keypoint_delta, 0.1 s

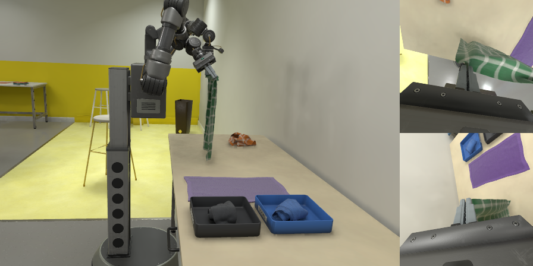R 78 77 1672, 56 69 -46, -81 57 -12, 2. L 45 73 1940, 0 100 0, 15 0 -99, 2. Base. Camera 1385, 1 22 98, 100 -5 0

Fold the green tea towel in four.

R499499500497503500505498501 L500500501499500504500500495 B500500500
